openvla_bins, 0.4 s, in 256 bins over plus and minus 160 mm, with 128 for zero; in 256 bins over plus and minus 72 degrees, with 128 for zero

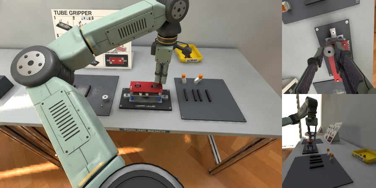R 83 -70 538, 0 68 73, -29 70 -65, 24. Base. Camera 1320, 0 -68 -73

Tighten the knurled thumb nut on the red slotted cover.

128 128 128 128 190 195 39 128 128 128
